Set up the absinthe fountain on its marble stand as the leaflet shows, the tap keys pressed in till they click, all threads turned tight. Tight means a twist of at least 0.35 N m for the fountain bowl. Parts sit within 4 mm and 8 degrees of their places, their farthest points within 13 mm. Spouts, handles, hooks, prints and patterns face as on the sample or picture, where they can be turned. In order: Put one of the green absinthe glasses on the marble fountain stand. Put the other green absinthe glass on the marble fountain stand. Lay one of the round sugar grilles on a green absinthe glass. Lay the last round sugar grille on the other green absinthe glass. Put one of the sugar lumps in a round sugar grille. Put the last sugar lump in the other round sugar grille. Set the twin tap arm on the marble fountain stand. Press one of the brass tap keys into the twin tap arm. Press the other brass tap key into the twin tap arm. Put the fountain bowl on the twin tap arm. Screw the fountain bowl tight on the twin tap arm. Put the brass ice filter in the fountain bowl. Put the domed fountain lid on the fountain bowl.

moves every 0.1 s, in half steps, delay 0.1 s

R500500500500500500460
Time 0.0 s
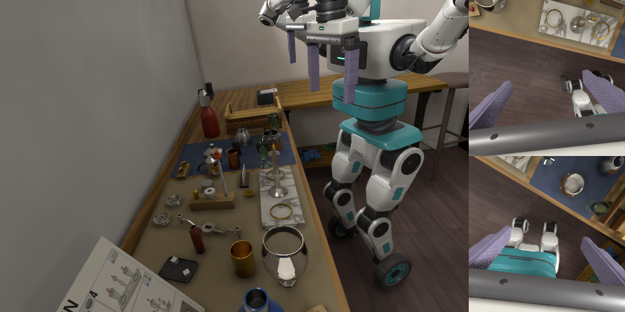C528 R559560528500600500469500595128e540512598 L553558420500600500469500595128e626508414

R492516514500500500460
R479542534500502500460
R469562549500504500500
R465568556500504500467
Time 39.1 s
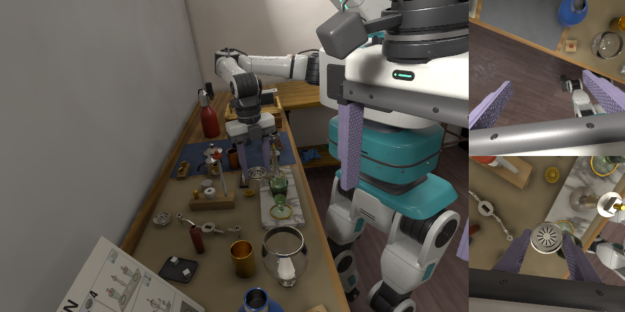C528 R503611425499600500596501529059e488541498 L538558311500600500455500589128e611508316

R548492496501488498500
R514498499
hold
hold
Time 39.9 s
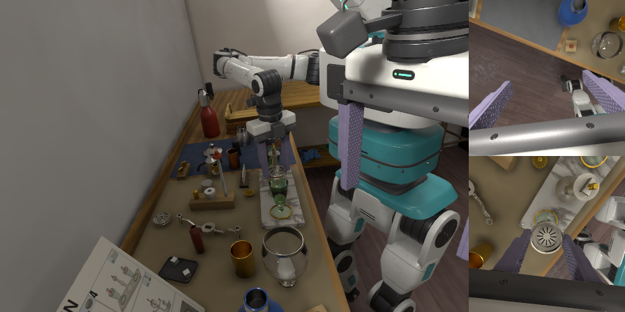C528 R514613422500600500593500538059e487541492 L538558311500600500455500589128e611508316

R502526496e498506495
R501516498
R500508500
hold
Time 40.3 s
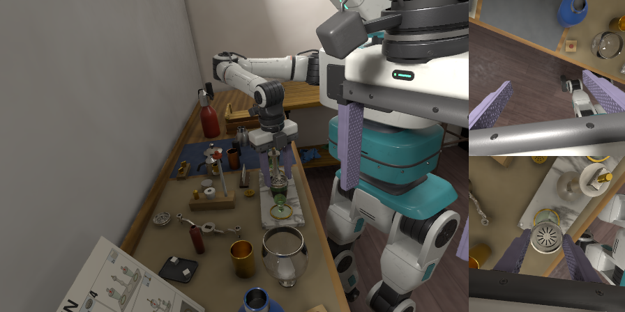C528 R515619421500600500593500537059e486543490 L538558311500600500455500589128e611508316

hold
R500502500500500500519
hold
hold
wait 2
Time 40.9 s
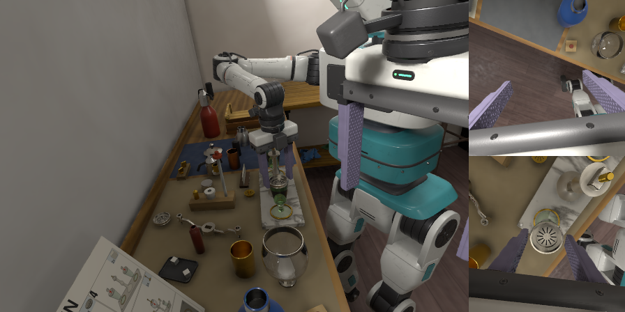C528 R515619421500600500593500537077e486543490 L538558311500600500455500589128e611508316

hold
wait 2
R497468501500498500500
R489442499502492501500
R457454495504482502500
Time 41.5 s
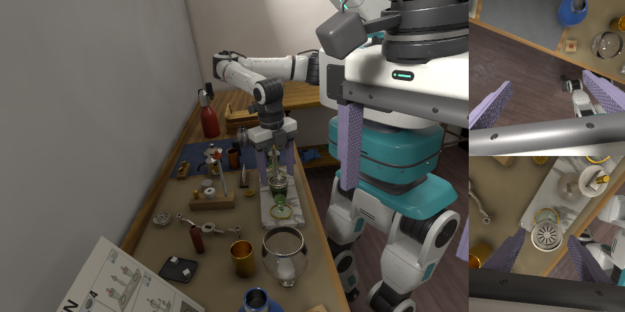C528 R514615421500600500592500539078e486542491 L538558311500600500455500589128e611508316

R422482489505472503504
R405508487505468503500
R402524488505468503500
R402528488506468506500e497510485
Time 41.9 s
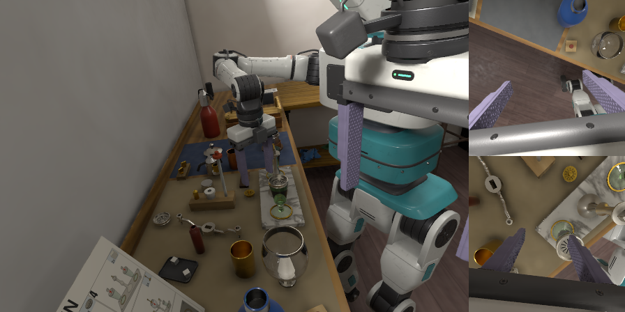C528 R497612419498600504582500557078e487541491 L538558311500600500455500589128e611508316

R401530490505468507500
R402530492505468507500
R402532497503468506500
R400532500502468508500
